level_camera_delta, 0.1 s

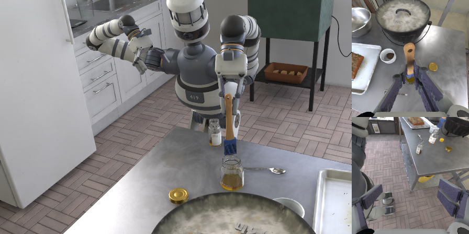R -132 589 1472, 49 68 -55, -68 -10 -73, 120. L 99 510 935, -14 78 -61, -97 1 23, 15. Camera 778, -5 49 87, 100 9 0

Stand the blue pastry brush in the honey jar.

R500500500500500500501 L504510502501499500497
